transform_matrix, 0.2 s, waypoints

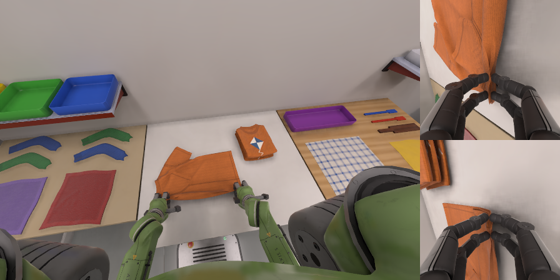R 312 -183 851, 57 0 -82, -82 0 -57, 0, tips 19 -9 144, 18 7 143, -18 9 144, -18 -8 144. L 313 175 852, 58 0 -82, -82 0 -58, 1, tips 18 8 144, 18 -8 144, -18 -9 144, -18 8 144. Base. Head -8 55. Camera 101 -10 1606, 57 -8 -82, -14 -99 0
right matrix: 0.001 -0.820 0.573 0.312 -1.000 -0.003 -0.002 -0.183 0.003 -0.573 -0.820 0.851; gripper: 0.000; thumb: 0.019 -0.009 0.144; index: 0.018 0.007 0.143; middle: -0.018 0.009 0.144; ring: -0.018 -0.008 0.144
left matrix: -0.001 -0.817 0.577 0.313 -1.000 -0.001 -0.002 0.175 0.002 -0.577 -0.817 0.852; gripper: 0.001; thumb: 0.018 0.008 0.144; index: 0.018 -0.008 0.144; middle: -0.018 -0.009 0.144; ring: -0.018 0.008 0.144
base: 0.000 0.000 0.000
head: -0.141 0.960

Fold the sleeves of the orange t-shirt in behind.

right matrix: 0.001 -0.820 0.573 0.313 -1.000 -0.003 -0.002 -0.183 0.003 -0.573 -0.820 0.851; thumb: 0.019 0.012 0.132; index: 0.018 -0.023 0.124; middle: -0.018 -0.023 0.124; ring: -0.018 0.024 0.123
left matrix: 0.000 -0.816 0.578 0.315 -1.000 -0.001 -0.002 0.175 0.002 -0.578 -0.816 0.851; gripper: 0.000; thumb: 0.018 -0.013 0.132; index: 0.018 0.023 0.124; middle: -0.018 0.024 0.124; ring: -0.018 -0.023 0.124
base: 0.001 0.000 0.000
head: -0.135 0.958
